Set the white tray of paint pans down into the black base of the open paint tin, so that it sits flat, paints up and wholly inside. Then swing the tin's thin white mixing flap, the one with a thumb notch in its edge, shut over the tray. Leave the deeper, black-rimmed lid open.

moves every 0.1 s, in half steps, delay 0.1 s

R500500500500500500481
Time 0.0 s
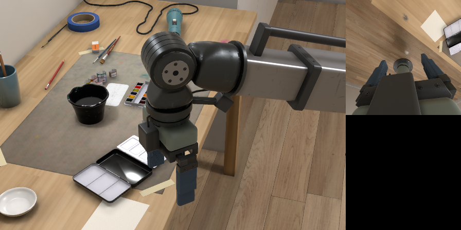C535 R499654422500600500452500588094e523604429

R499498509500504500500
R496494521500508500500
R491486547500518500500
R487480573501528502500
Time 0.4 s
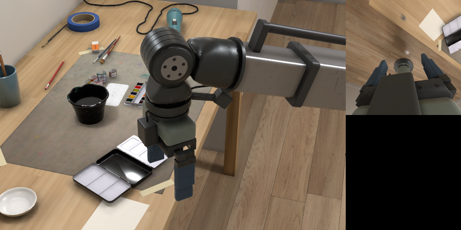C535 R499652427500600500459500591086e522603433

R484480591501536502500
R482482598503538501500
R481484601503538501500
R482488603501540502500
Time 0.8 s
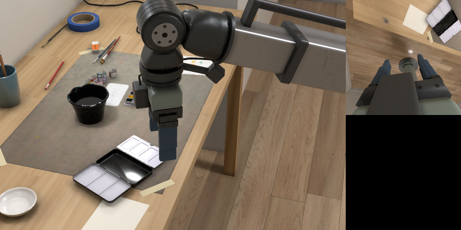C535 R495649447499600501485499599075e519599450

R480492603501540502500
R481496601503538501500
R482500603503538501500
R481504601503538501500
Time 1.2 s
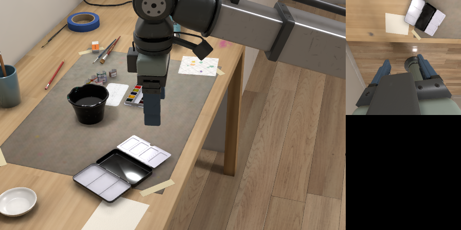C535 R492647467498600502511498599075e517598465

R481506601503538501500
R481508601501538502500
R482512603501540502500
R482518598503538501500
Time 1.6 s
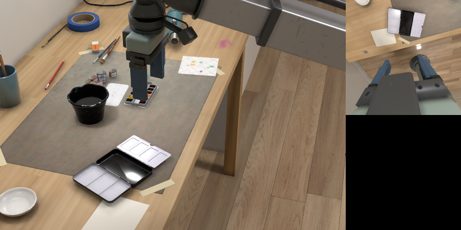C535 R487649492498600503543498590075e512600488

R483522600503540501500
R482524598503538501500
R482528598503538501500
R483532600502540504500
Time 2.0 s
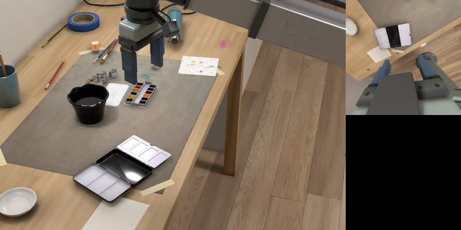C535 R484655513499600505567497574075e508604506

R484536597502540504500
R483540596503538501500
R482544592503538501500
R485548589501538502500
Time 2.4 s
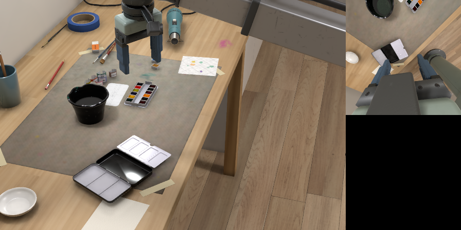C535 R480663534499600507586497551075e504612524

R486552586501538502500
R485556584503538501500
R485562580503538501500
R486566577501540502500
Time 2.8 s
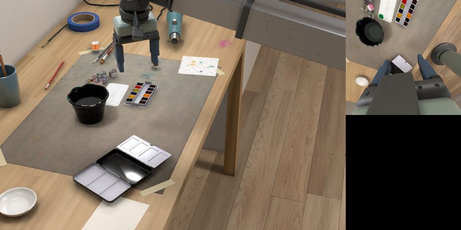C535 R477676553500600507597498525075e501623540

R487572573501540502500
R489578567503540501500
R490582558503538501500
R492586553501538502500
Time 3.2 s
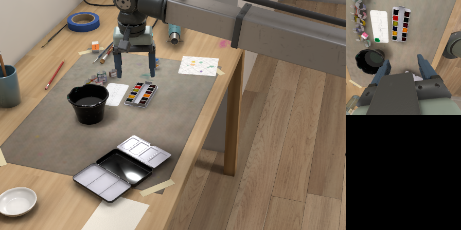C535 R475692567502600508600499495075e497637553

R493580542501534502500
R494570528503528501500
R497550519503520501500
R498530512501512502500
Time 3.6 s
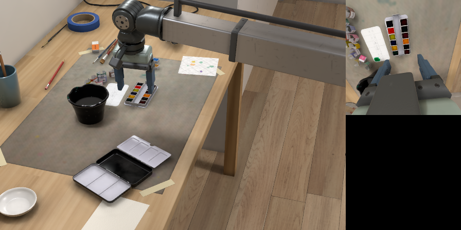C535 R474706574503600508597500475075e496649558

R500516504500506500500
hold
hold
hold
hold
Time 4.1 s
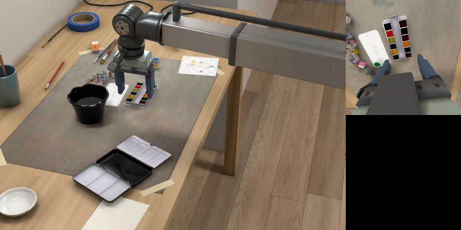C535 R474709575503600509596500471075e495652560

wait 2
R498508501
R497516503
R495524504
R497528503
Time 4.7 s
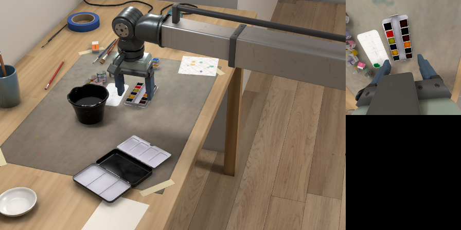C535 R473712575503600509596500471075e495655560

R498526501
R500520500
R500514500
R500508500
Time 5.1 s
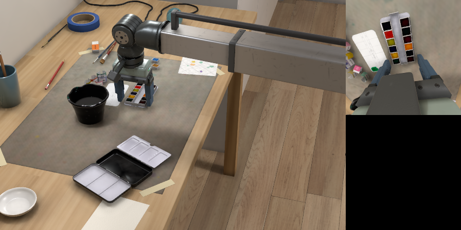C535 R473717575503600508596500471075e494659560

hold
R500500500500500500497
hold
hold
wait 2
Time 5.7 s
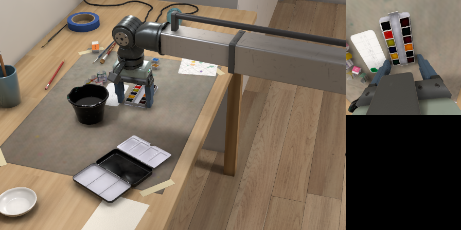C535 R473717575503600508596500471073e494660560

R500500500500500500497
hold
R500500500500500500497
hold
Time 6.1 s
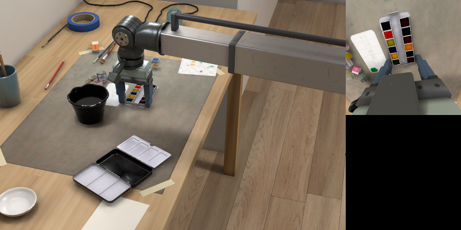C535 R473717575503600508596500471066e494660560

R500500500500500500497
hold
R500500500500500500497
hold
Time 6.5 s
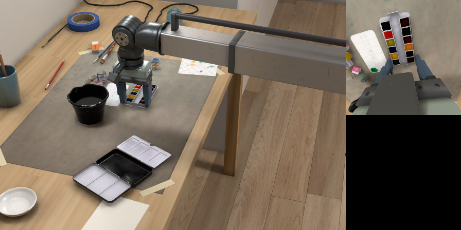C535 R473717575503600509596500471061e494660560

R500500500500500500497
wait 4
R500492500
R501480497500498500500
R505460485498488501500
R510446468498476501500
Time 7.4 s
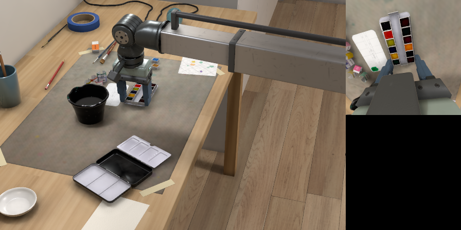C535 R473714575503600508596500473061e495655559

R518452445497468499500
R521466426497466499500
R523482415497464499500
R522492411497464499500
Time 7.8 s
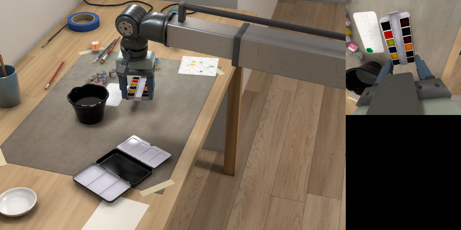C535 R477705562501600507600499496061e500649547

R519498410497464499500
R515500411497464499500
R511500411497464499500
R510500409497464499500
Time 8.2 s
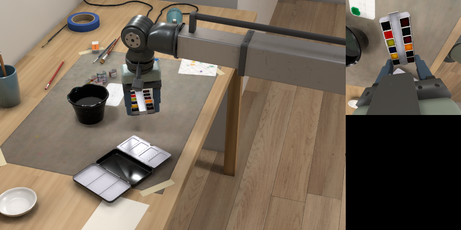C535 R481705542500600505597499524061e505648530

R506500409497464499500
R503498408496464500500
R501500409496464500500
R499500408497464499500
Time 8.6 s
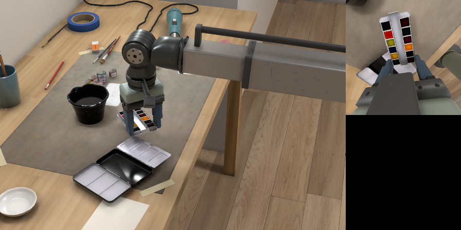C535 R482705523499600503587499549061e506648514

R495502409497464499500
R493504416497466499500
R494508429497472499500
R494510444497476499500
